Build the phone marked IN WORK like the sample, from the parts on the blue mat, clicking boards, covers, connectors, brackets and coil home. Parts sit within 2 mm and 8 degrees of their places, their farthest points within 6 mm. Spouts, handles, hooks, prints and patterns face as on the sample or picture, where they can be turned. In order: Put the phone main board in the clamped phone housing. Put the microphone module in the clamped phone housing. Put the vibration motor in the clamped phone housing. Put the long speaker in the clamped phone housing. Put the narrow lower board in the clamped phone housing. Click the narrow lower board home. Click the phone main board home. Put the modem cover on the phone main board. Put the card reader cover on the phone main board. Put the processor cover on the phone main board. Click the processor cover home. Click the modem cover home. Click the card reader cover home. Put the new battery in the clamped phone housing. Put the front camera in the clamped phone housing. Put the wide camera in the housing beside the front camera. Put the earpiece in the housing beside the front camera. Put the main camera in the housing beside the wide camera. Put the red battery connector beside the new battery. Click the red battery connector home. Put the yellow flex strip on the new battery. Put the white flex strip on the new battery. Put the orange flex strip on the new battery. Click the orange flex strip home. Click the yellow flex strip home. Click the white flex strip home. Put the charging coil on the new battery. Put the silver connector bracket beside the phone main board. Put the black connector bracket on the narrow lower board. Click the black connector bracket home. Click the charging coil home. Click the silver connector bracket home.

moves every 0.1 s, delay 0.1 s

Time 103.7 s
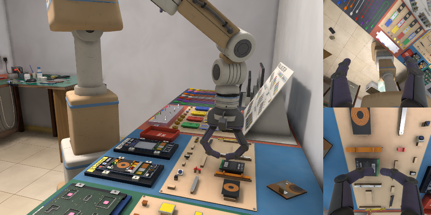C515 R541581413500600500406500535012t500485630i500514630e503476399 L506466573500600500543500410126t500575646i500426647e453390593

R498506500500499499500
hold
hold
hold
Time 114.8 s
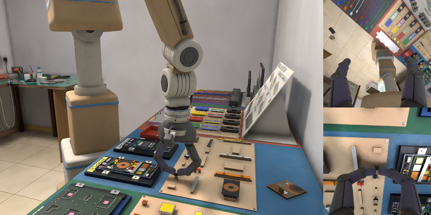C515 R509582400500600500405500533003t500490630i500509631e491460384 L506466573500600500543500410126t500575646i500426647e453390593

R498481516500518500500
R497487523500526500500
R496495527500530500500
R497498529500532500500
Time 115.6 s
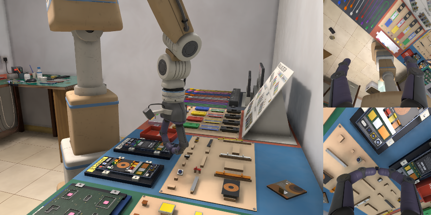C515 R507577421500600500459500591003t500490630i500509631e491466386 L506466573500600500543500410126t500575646i500426647e453390593

R496498528500532500500
R496499528500532500500
R497499528500532500500
R497501526500529500500
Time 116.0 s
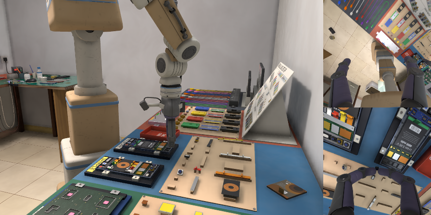C515 R506577433500600500506500600003t500490630i500509631e490475390 L506466573500600500543500410126t500575646i500426647e453390593

R497504522500524500500
R497509514500516500500
R498511507500508500500
R499508502
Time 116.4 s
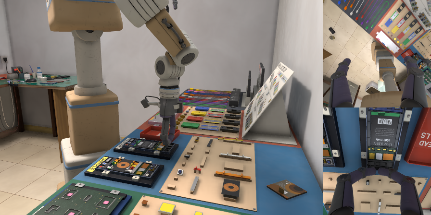C515 R505581439499600500530500595003t500490630i500509631e488482394 L506466573500600500543500410126t500575646i500426647e453390593

hold
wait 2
R498499500
R498501500500500499500
R499502500
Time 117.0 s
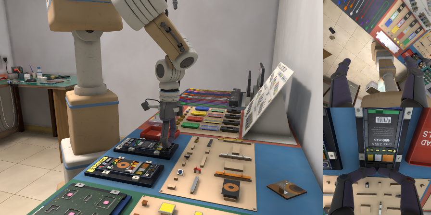C515 R505582439500600500531500595003t500490630i500509631e488482395 L506466573500600500543500410126t500575646i500426647e453390593

R499503500
R499503501
R499503501
hold
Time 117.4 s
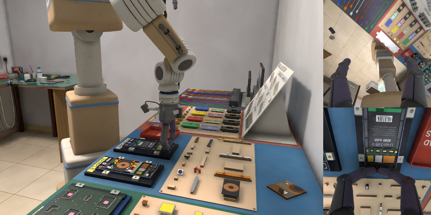C515 R505584439500600500531500595003t500490630i500509631e487483395 L506466573500600500543500410126t500575646i500426647e453390593

R499500500
hold
hold
hold
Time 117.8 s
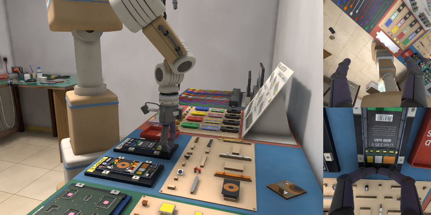C515 R505584439500600500531500595003t500490630i500509631e487483395 L506466573500600500543500410126t500575646i500426647e453390592

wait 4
Rt500503498
Rt500501499i500497499
Rt500499500i500501500
Rt500497500i500503500
Rt500495500i500505500
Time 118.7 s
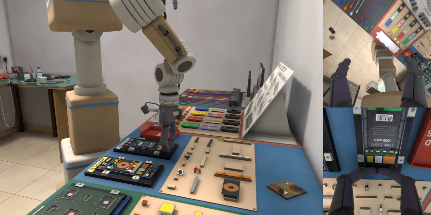C515 R506584439500600500531500595003t500489630i500509630e487483395 L506466573500600500543500410126t500575646i500426647e453390592

Rt500495500i500505500
R498498501i500504500
Rt500498500
hold
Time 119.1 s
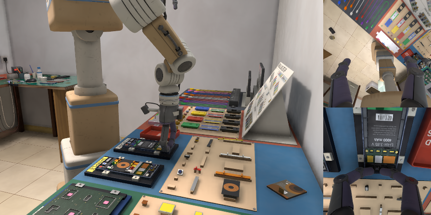C515 R505584439500600500531500595013t500484630i500514630e487483395 L506466573500600500543500410126t500575646i500426647e453390593

R499494500
R500487501
R508482507
R519482515500499500500
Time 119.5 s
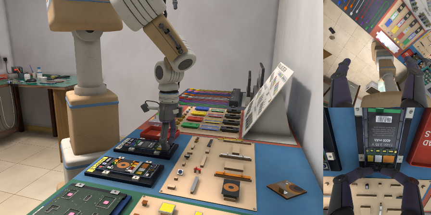C515 R506581439500600500531500595015t500484630i500515631e489482395 L506466573500600500543500410126t500575646i500426647e453390593

R529487523500497500500
R538493530499497500500
R540497531499497500500
R535499528500497500500
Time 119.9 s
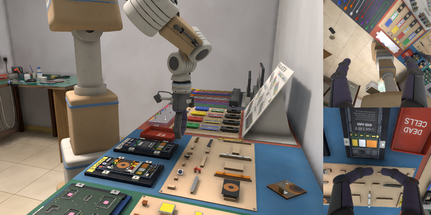C515 R520577450500600500528500596015t500484630i500515631e498488407 L506466573500600500543500410126t500575646i500426647e453390593

R527499522500497500500
R518499516
R509499509
R503499504
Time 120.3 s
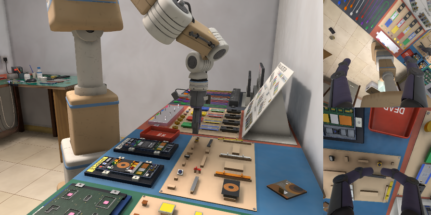C515 R531577459500600500524500597015t500484630i500515631e503490416 L506466573500600500543500410126t500575646i500426647e453390593

hold
hold
R498500500
R498507500
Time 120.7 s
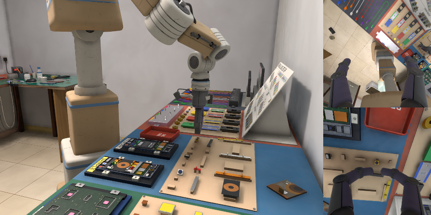C515 R531578459500600500524500597015t500484630i500515631e503490416 L506466573500600500543500410126t500575646i500426647e453390593

R498514500500499500500
R499516500
R499514500
R498507500
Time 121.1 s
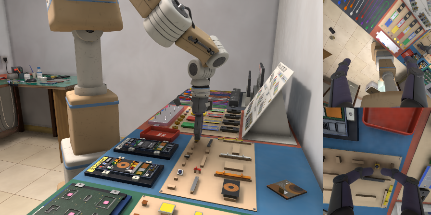C515 R531584459500600500523500597015t500484630i500515631e502492418 L506466573500600500543500410126t500575646i500426647e453390593

R498501500
hold
hold
Rt500506500i500495500
hold
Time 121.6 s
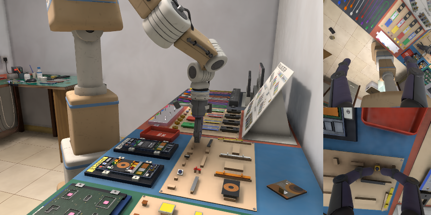C515 R531585459500600500523500597013t500485630i500515631e502492418 L506466573500600500543500410126t500575646i500426647e453390593

R499498500500499500500i500495500
Rt500503500i500495500
Rt500499500i500498499
Rt500501498i500496497
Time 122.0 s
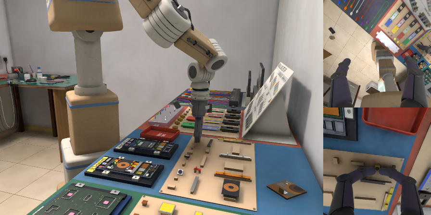C515 R531585459500600500523500597005t500489630i500511631e502492418 L506466573500600500543500410126t500575646i500426647e453390593

Ri500495497
Rt500504498
Ri500495498
hold
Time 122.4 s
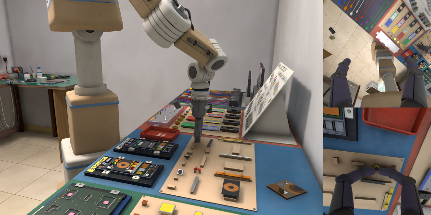C515 R531585459500600500523500597005t500488630i500511631e502492418 L506466573500600500543500410126t500575646i500426647e453390593

hold
R499491501t500503498
R496483499
R486480492500502500500
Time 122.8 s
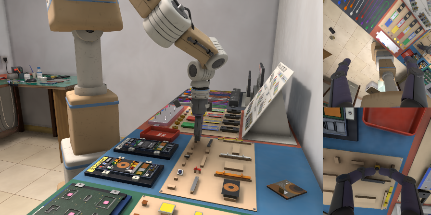C515 R531582458500600500523500597005t500489630i500511631e502491417 L506466573500600500543500410126t500575646i500426647e453390593

R474482484500503500500
R463488477500503500500
R456494473500504500500
R458500474500504500500
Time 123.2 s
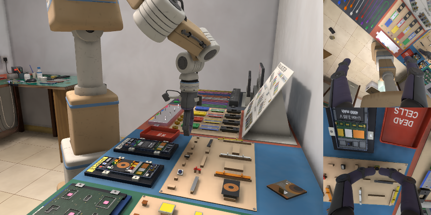C515 R517577449501600500527500596005t500489630i500511631e495487404 L506466573500600500543500410126t500575646i500426647e453390593

R465503478500503500500
R477508486500502501500
R489510494
R496507498
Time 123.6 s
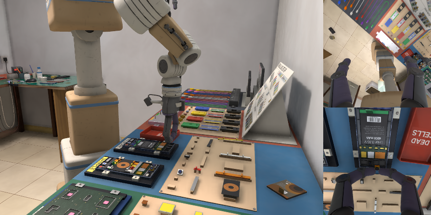C515 R507580443500600500530500595005t500489630i500511631e489484397 L506466573500600500543500410126t500575646i500426647e453390593

R498502499
hold
hold
hold
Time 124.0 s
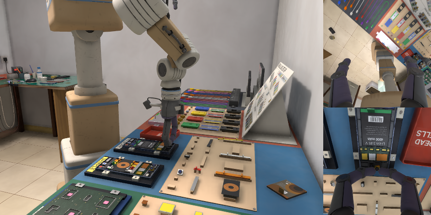C515 R507581442500600500530500595005t500489630i500511631e489484397 L506466573500600500543500410126t500575646i500426647e453390593

R498500501
R498501501
R498502500
R499503500
R499503500
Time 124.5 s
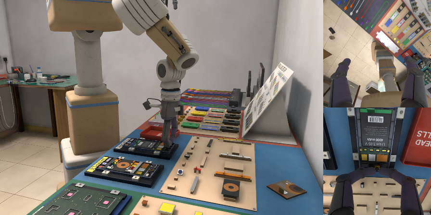C515 R507582442500600500530500595005t500489630i500511631e488485397 L506466573500600500543500410126t500575646i500426647e453390593

R499503501500501499500
hold
hold
R499498500
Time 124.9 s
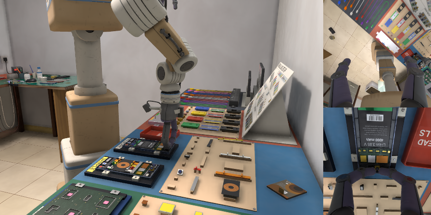C515 R507584442500600500531500595005t500489629i500511631e488485397 L506466573500600500543500410126t500575646i500426647e453390593

hold
hold
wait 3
Rt500501499i500497498
Rt500500499i500499500
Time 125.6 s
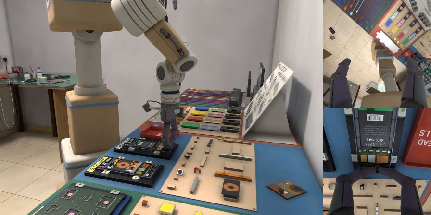C515 R507584442500600500531500595005t500489630i500511631e488485397 L506466573500600500543500410126t500575646i500426647e453390593

Rt500498500i500502500
Rt500496500i500505500
hold
hold
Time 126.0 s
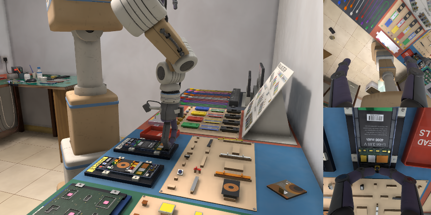C515 R507584442500600500531500595011t500486629i500513631e488485397 L506466573500600500543500410126t500575646i500426647e453390593

hold
Rt500499501
R499495500
R499488500
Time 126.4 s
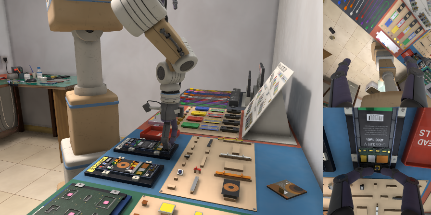C515 R507583442500600500531500595015t500484630i500516631e488485397 L506466573500600500543500410126t500575646i500426647e453390593

R504484494
R512483484
R519487475
R522493471
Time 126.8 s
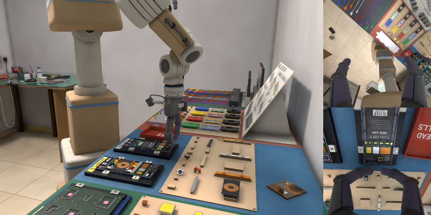C515 R512577436500600500531500595015t500484630i500516631e490479393 L506466573500600500543500410126t500575646i500426647e453390593

R520498474
R515500481
R508500490
R502499496
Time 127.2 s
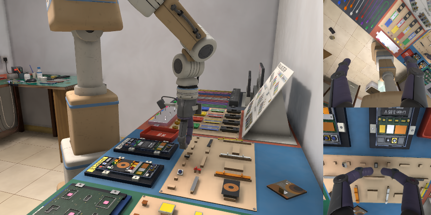C515 R519577428500600500531500595015t500484630i500516631e492475392 L506466573500600500543500410126t500575646i500426647e453390593

hold
hold
hold
R499507501
R499515501
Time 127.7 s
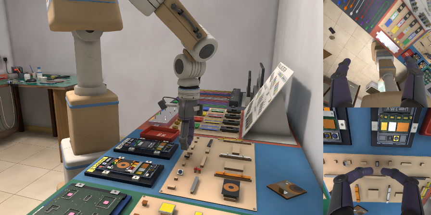C515 R519578427500600500531500595015t500484630i500516631e492476392 L506466573500600500543500410126t500575646i500426647e453390593

R499517500
R498514500
R498507500
hold
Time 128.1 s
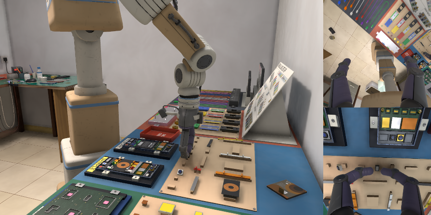C515 R519585428500600500531500595015t500484630i500516631e491480394 L506466573500600500543500410126t500575646i500426647e453390593

hold
hold
Rt500506500i500494500
hold
R500498501i500494499
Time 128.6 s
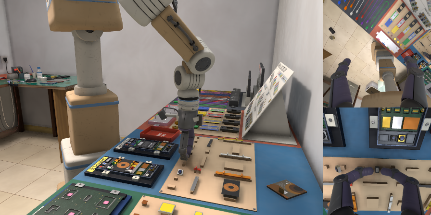C515 R519585427500600500531500595010t500487630i500513631e491480394 L506466573500600500543500410126t500575646i500426647e453390593

Rt500504499i500494499
R499498500t500503500i500494500
Rt500500499i500498499
Rt500502497i500495496
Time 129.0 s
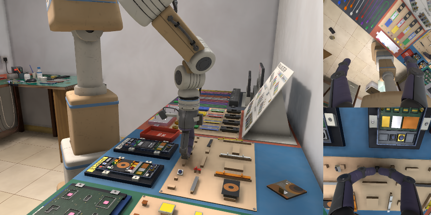C515 R519585428500600500531500595003t500490631i500509632e491480394 L506466573500600500543500410126t500575646i500426647e453390593

hold
Rt500504498i500494497
hold
hold
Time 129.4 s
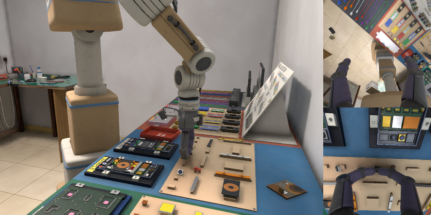C515 R519585427500600500531500595004t500489630i500509631e491480394 L506466573500600500543500410126t500575646i500426647e453390593

R499491501
R498483501500499500500
R495480502500491500500
R492482503500481500500
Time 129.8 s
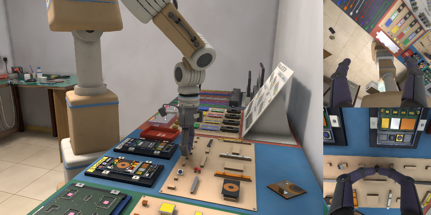C515 R519581428500600500529500596003t500489631i500509631e492476392 L506466573500600500543500410126t500575646i500426647e453390593

R490488505500473500500
R489494506500470500500
R488498506500468500500
R487499506500468500500
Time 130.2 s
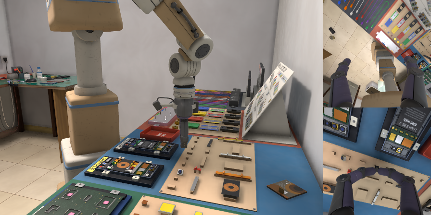C515 R515577430501600500490500599003t500489631i500509631e492474391 L506466573500600500543500410126t500575646i500426647e453390593

R487499506500468500500
R488498506500468501500
R488498506500468500500
R488498506500468500500
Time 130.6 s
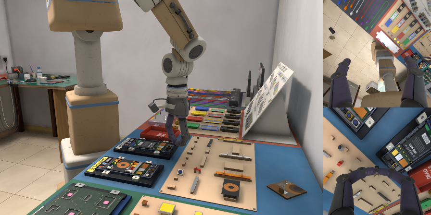C515 R510577432500600500445500584003t500489631i500509631e493473391 L506466573500600500543500410126t500575646i500426647e453390593

R487499506500468500500
R488499506500469500500
R489500505500472500500
R490502505500476500500
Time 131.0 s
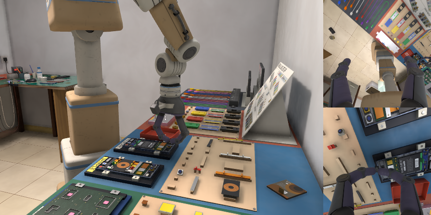C515 R505577434500600500413500550003t500489631i500509631e493473391 L506466573500600500543500410126t500575646i500426647e453390593

R493507503500484500500
R496511502500492500500
R497507501500497500500
R499502500
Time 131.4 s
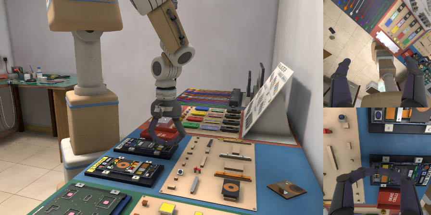C515 R503581435500600500405500531003t500489631i500509631e492476392 L506466573500600500543500410126t500575646i500426647e453390593

R499499500
hold
hold
R499500500
R499501501
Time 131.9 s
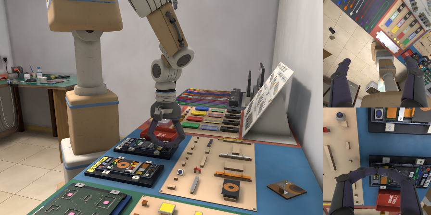C515 R503581435500600500405500531003t500489631i500509631e492476392 L506466573500600500543500410126t500575646i500426647e453390593

R499502501
R499503501
R499503500
R499503500
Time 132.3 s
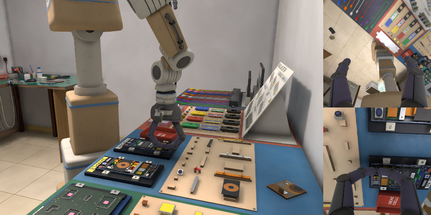C515 R503583435500600500405500531003t500489631i500509631e492477393 L506466573500600500543500410126t500575646i500426647e453390593

hold
R499498500
hold
hold
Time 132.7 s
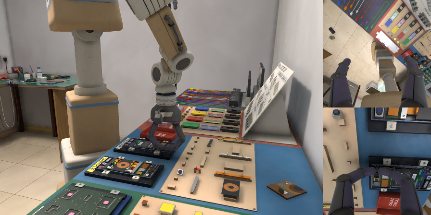C515 R503583435500600500405500531003t500489630i500509631e492477393 L506466573500600500543500410126t500575646i500426647e453390593

hold
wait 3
Rt500501499i500497498
Rt500499500i500501500
Rt500497500i500503500
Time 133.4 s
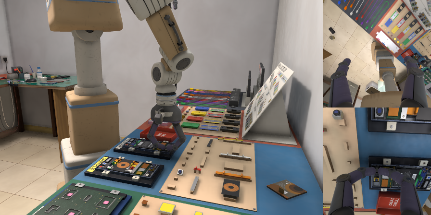C515 R503583435500600500405500531004t500489630i500509631e492477393 L506466573500600500543500410126t500575646i500426647e453390593

Rt500495500i500505500
Rt500497500i500505500
hold
hold
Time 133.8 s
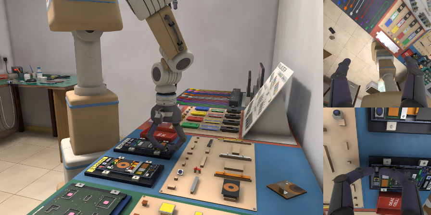C515 R503583435500600500405500531012t500485630i500514631e492477393 L506466573500600500543500410126t500575646i500426647e453390593

hold
R498493500
R499486499501500499500
R501484488507500498500
R505486474516500496500
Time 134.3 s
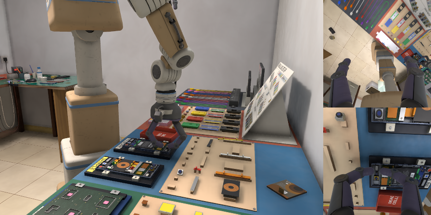C515 R503580435501600502405500531013t500485630i500514631e492472389 L506466573500600500543500410126t500575646i500426647e453390593

R510491461525500493500i500499500
R514496454529500490500
R515498453529499489500
R513498457526499490500
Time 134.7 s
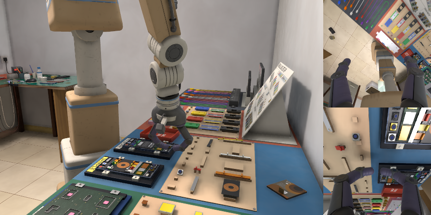C515 R509578419509593536405498531012t500485630i500514631e489459382 L506466573500600500543500410126t500575646i500426647e453390593

R507498466520499492500
R503499477514499494500
R501500488508500496500
R500499496
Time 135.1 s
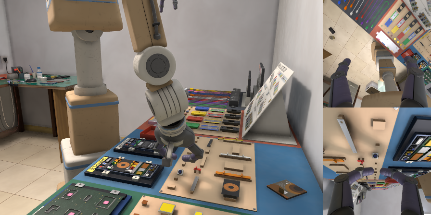C515 R512577406517579560404498529012t500485630i500514631e483468383 L506466573500600500543500410126t500575646i500426647e453390593

hold
hold
R499507501t500498500i500502500
R499514501i500503500
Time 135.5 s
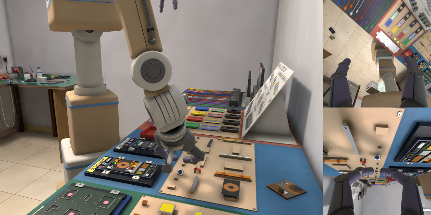C515 R513578406518578561404499529012t500485630i500514631e482470384 L506466573500600500543500410126t500575646i500426647e453390593

R499516501
R499514501499501499500
R499507501
hold
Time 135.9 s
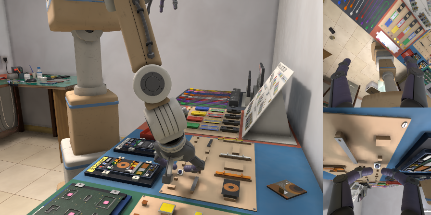C515 R513585406519578560405500530017t500483630i500516631e481476388 L506466573500600500543500410126t500575646i500426647e453390593

hold
Rt500506499i500494499
hold
Rt500505500
Rt500503500i500495500
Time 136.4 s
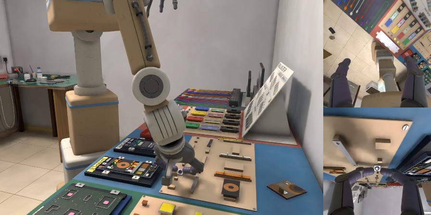C515 R513585406519578560405500530008t500488630i500513631e481476387 L506466573500600500543500410126t500575646i500426647e453390593

Rt500500499i500497498
R499499501t500502497i500494496
Ri500495496
Rt500504498i500495498
